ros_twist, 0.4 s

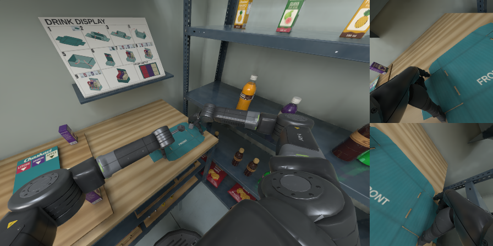R 506 -430 11, 2 -23 -97, 100 9 0, 72, tips 14 -12 123, 15 106 124, 6 43 75, -10 40 66, -21 39 60. L 481 -165 11, 0 0 -100, -100 -10 0, 71, tips 17 12 123, 15 -106 124, 6 -43 75, -10 -40 66, -21 -39 60. Base. Head -34 40. Camera 77 -53 548, 62 -43 -66, -56 -83 1

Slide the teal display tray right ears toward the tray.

right_twist: {linear: {x: -0.021, y: 0.141, z: 0.002}, angular: {x: 0.00, y: 0.00, z: -0.02}}
right_gripper: {position: 0.072}
right_thumb: {thumb_x: 0.000, thumb_y: 0.000, thumb_z: 0.000}
right_index: {index_x: 0.000, index_y: 0.000, index_z: 0.000}
right_middle: {middle_x: 0.000, middle_y: 0.000, middle_z: 0.000}
right_ring: {ring_x: 0.000, ring_y: 0.000, ring_z: 0.000}
right_little: {little_x: 0.000, little_y: 0.000, little_z: 0.000}
left_twist: {linear: {x: -0.018, y: 0.141, z: 0.000}, angular: {x: 0.00, y: 0.02, z: -0.02}}
left_gripper: {position: 0.071}
left_thumb: {thumb_x: 0.000, thumb_y: 0.000, thumb_z: 0.000}
left_index: {index_x: 0.000, index_y: 0.000, index_z: 0.000}
left_middle: {middle_x: 0.000, middle_y: 0.000, middle_z: 0.000}
left_ring: {ring_x: 0.000, ring_y: 0.000, ring_z: 0.000}
left_little: {little_x: 0.000, little_y: 0.000, little_z: 0.000}
cmd_vel: {linear: {x: 0.000, y: 0.000}, angular: {z: 0.000}}
head: {pan: 0.00, tilt: 0.00}
